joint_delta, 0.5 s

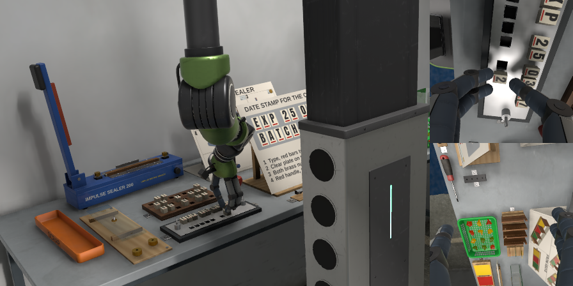R joints 42 64 22 -28 -115 -47, 529 -683 361, 0 0 -100, 100 0 0, 126, tips 0 -75 146, 12 74 147, -12 74 147. L joints -45 -12 84 -39 -49 -111, 343 31 38, 0 0 -100, 100 5 0, 21, tips 0 19 145, 12 -19 147, -12 -18 146. Torso joints 841. Base. Camera -760 778 605, 80 -53 -28, -57 -82 -9

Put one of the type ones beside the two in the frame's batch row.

R500501497500501501500 L662574460603566281501t500501500i500500500m500499500 B500500500
